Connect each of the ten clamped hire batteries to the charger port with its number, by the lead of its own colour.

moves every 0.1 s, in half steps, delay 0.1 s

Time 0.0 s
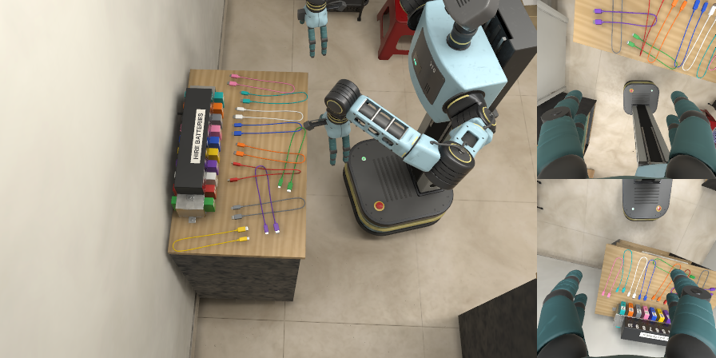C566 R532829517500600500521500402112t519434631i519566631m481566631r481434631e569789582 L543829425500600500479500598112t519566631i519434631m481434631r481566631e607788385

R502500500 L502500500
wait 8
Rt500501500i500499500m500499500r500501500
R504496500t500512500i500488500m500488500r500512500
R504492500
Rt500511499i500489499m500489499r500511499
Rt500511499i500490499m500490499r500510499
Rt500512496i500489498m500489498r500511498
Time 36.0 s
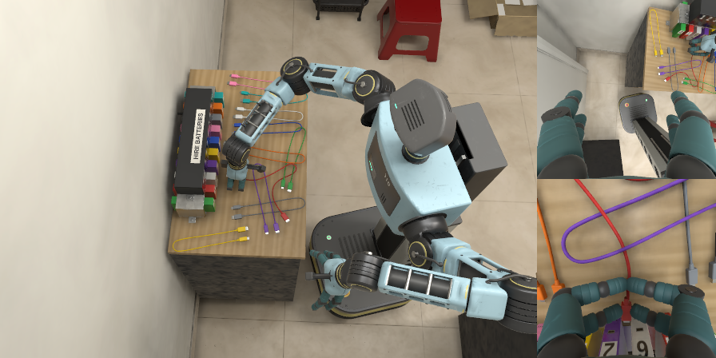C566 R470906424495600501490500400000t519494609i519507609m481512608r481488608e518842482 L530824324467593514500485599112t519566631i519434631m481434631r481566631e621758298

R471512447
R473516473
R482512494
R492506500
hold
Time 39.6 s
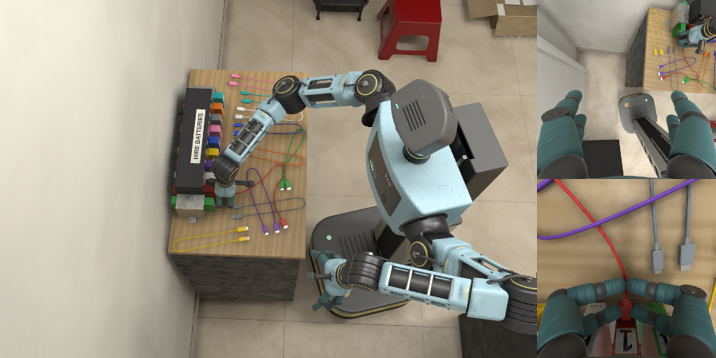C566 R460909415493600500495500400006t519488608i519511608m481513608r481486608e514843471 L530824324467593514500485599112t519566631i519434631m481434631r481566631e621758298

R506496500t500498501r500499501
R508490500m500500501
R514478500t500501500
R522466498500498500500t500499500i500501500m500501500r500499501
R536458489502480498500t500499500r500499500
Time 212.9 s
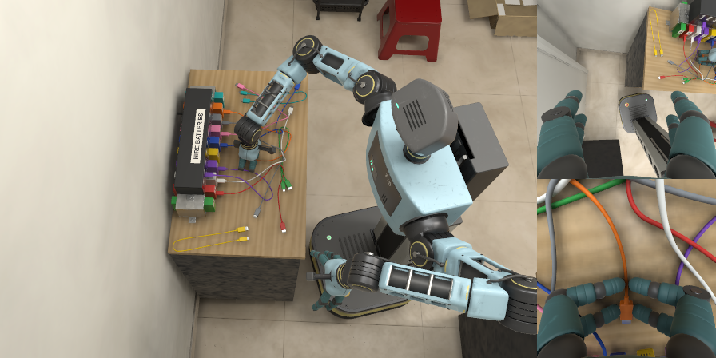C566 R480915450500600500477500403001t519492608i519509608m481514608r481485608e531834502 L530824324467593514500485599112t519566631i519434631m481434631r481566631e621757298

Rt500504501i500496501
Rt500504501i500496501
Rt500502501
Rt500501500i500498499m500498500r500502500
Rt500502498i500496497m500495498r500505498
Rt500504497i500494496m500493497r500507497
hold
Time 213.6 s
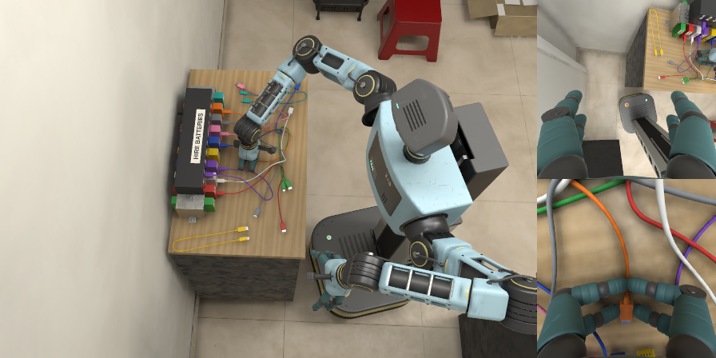C566 R480915450500600500477500403000t519494608i519508608m481514608r481486608e531834502 L530824324467593514500485599112t519566631i519434631m481434631r481566631e621757298

hold
R502502502t500504497i500492495m500493496r500507496
R502494502
R502482502t500505497
R502468502
R502464500
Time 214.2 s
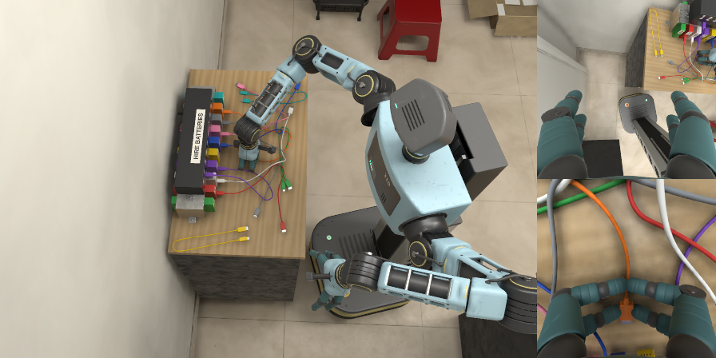C566 R480914451500600500477500403000t519495608i519507608m481513607r481486607e531833503 L529824324467593514500485599112t519566631i519434631m481434631r481566631e621758298

R504468500
R502480500
hold
hold
Rm500493496
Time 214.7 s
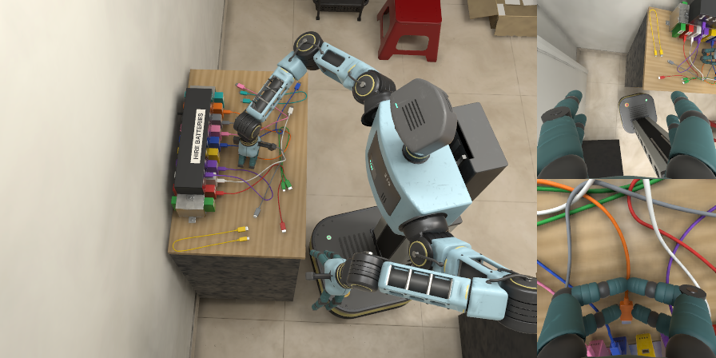C566 R480909451500600500477500403000t519495608i519507608m481513607r481486607e531831504 L530824324467593514500485599112t519566631i519434631m481434631r481566631e621758298

R502498500
hold
R502490502
R502474506
R502450518500498502500
R503424532502494502500
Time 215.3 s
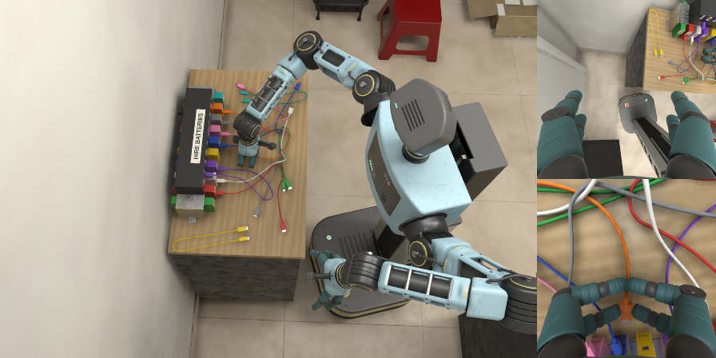C566 R480906451500600500477500403000t519495608i519507608m481513608r481486607e532829505 L530824324467593514500485599112t519566631i519434631m481434631r481566631e621758298

R505410558502488502500
R506410584502484502500
R502424606500482504500
R494440618500482504500
R470462613500484504500
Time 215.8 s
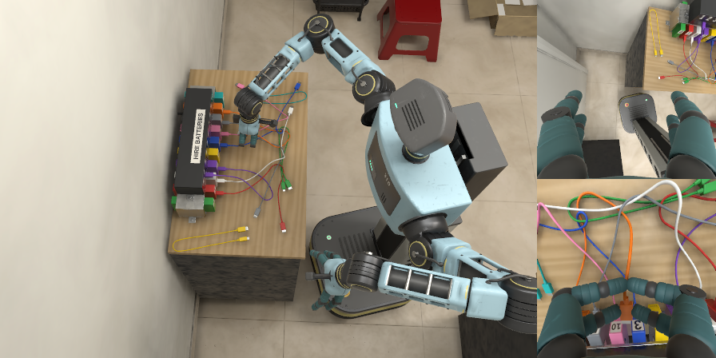C566 R481889467497600500487500401000t519495608i519507608m481513608r481486607e542817514 L530824324467593514500485599112t519566631i519434631m481434631r481566631e621758298

R434486597502486504500
R415508570502490502500
R413522544
R427528525
R448526511
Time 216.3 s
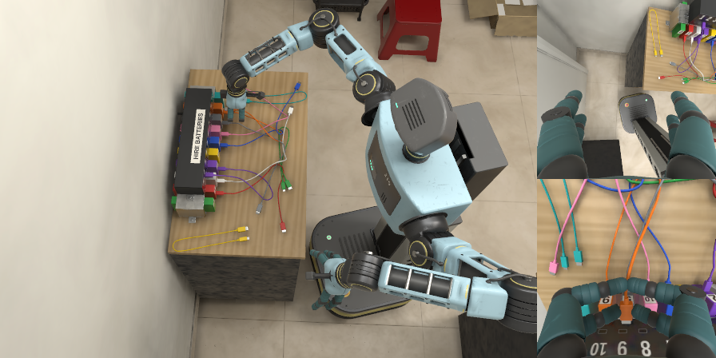C566 R466888484496600500495499400000t519495608i519507608m481513608r481486607e538820511 L529824324467593514500485599112t519566631i519434631m481434631r481566631e621758298

R470518503
R486510498
hold
hold
hold
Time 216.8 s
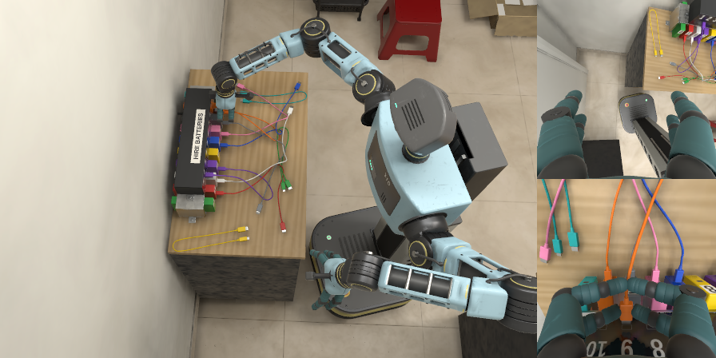C566 R461892485496600500495500400000t519495608i519507608m481513608r481486607e535823509 L530824324467593514500485599112t519566631i519434631m481434631r481566631e621758298

hold
R498498500t500506495i500490493m500491494r500510494
R494498500500500498500i500489492m500490493
R490498500
R490500498t500507495
R490500500e486498492
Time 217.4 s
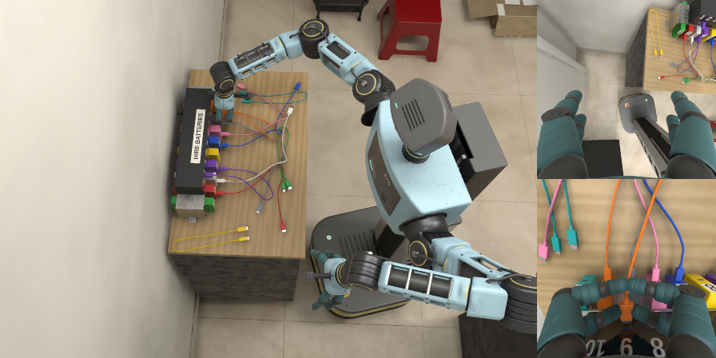C566 R459892485497600500495500400000t519495608i519507608m481513608r481486607e533823508 L530824324467593514500485599112t519566631i519434631m481434631r481566631e621758298

R492498500
R492496500
hold
R496500500
hold
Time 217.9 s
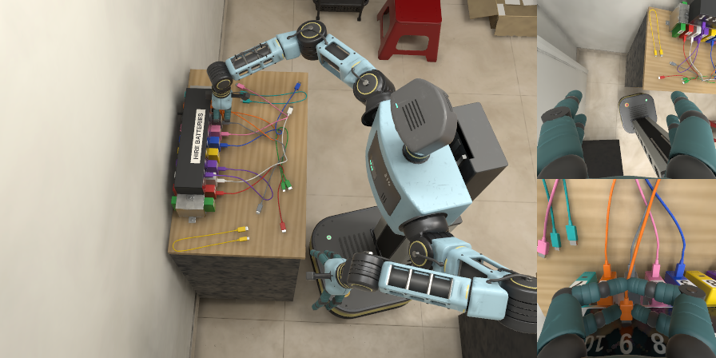C566 R458891485496600500495500400000t519495608i519507608m481513607r481486607e532823507 L530824324467593514500485599112t519566631i519434631m481434631r481566631e621758298

hold
hold
R494500500t500510491i500485486m500485488r500515488
R492500500t500512489i500481482m500481484r500519484
R488500500r500519483
R488500500t500512489
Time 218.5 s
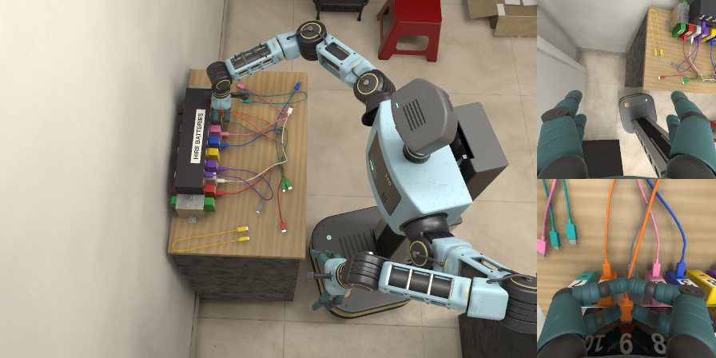C566 R457892485496600500495500400000t519495608i519506608m481512607r481487607e531823506 L530824324467593514500485599112t519566631i519434631m481434631r481566631e621758298

R486502500
R484502500m500481484
R486502500
hold
Rr500519484
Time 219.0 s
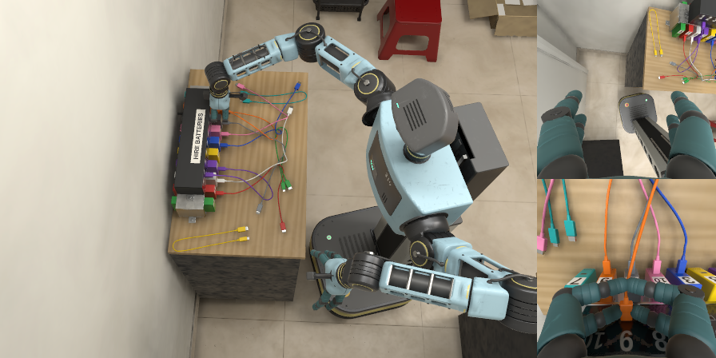C566 R456892486496600500495500400000t519495608i519506608m481512607r481487607e530824505 L530824324467593514500485599112t519566631i519434631m481434631r481566631e621758298

hold
hold
R494502500t500511490i500483484m500483485r500517485
R498500500t500503496i500492493m500490493r500511493
R500500500t500493500i500504500m500499500r500502500
R502500498t500490502i500509502m500503502r500498502
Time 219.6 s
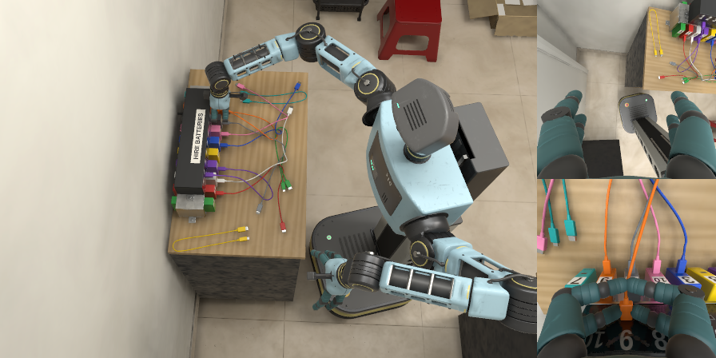C566 R456892486496600500495500400000t519493607i519506607m481513608r481486608e530824506 L530824324467593514500485599112t519566631i519434631m481434631r481566631e621758298

R502500498t500490502i500510502
Rt500494501m500502501r500499501
R504496498t500498500i500503500
R508490498
R516478498t500501500
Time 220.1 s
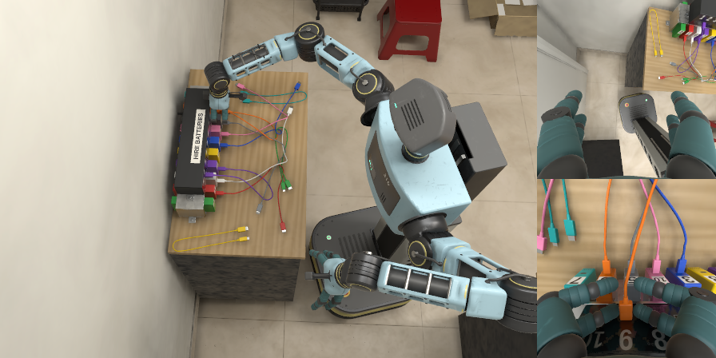C566 R456891485496600500495500400015t519484609i519516609m481516609r481484610e531823506 L529824324467593514500485599112t519566631i519434631m481434631r481566631e621758298

R526468505t500499500i500501500m500502500r500498500
R543462527
R559466553500502498500m500501500r500499500
R566488583500506496500i500501500
R562514599500508496500
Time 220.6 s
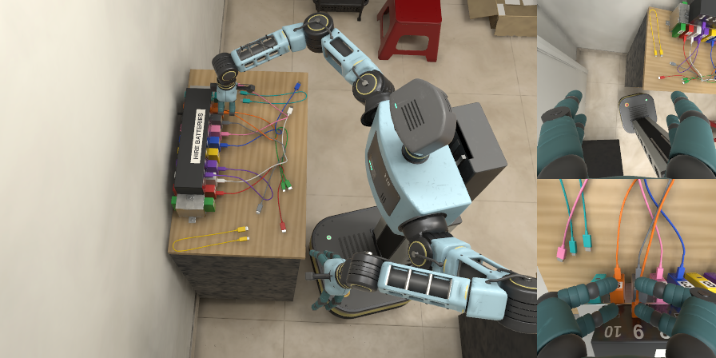C566 R465885493497600501494500400017t519483609i519517609m481517609r481483610e540817513 L530824324467593514500485599112t519566631i519434631m481434631r481566631e621758298

R552546597498508494500
R540568581500508496500
R529568557500506496500
R519556536
R512532518
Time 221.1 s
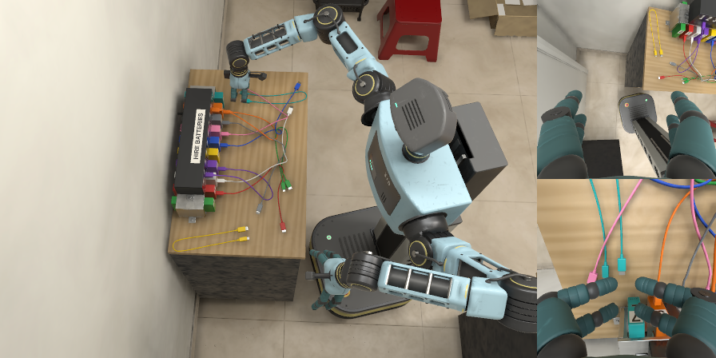C566 R473898509500600500489500401018t519483609i519517609m481517609r481483610e545816516 L529824325467593514500485599112t519566631i519434631m481434631r481566631e621758298

hold
hold
hold
hold
R512510496
R522524494
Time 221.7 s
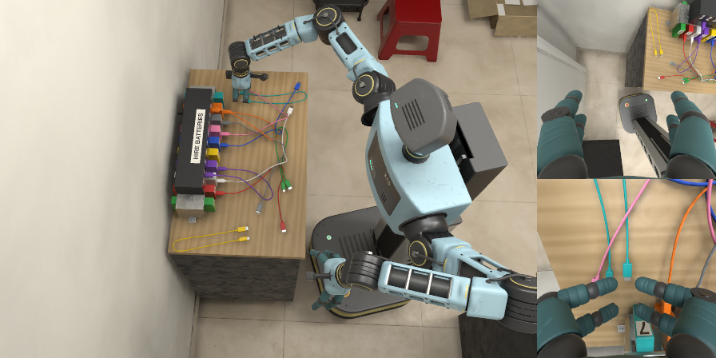C566 R474900510500600500489500401018t519483609i519517609m481517609r481483610e545816516 L530824325467593514500485599112t519566631i519434631m481434631r481566631e621758298

R536546493
R542560493500502502500
R536564495
R522558496
R510546498
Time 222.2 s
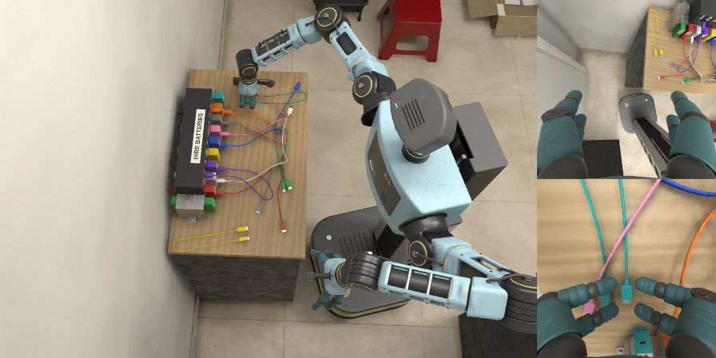C566 R481911509500600500488500401018t519483609i519517609m481517609r481483610e546817516 L530824325467593514500485599112t519566631i519434631m481434631r481566631e621758298

R504532498
R502516500
Rt500505500i500495500m500495500r500505500
hold
R502510500i500496501
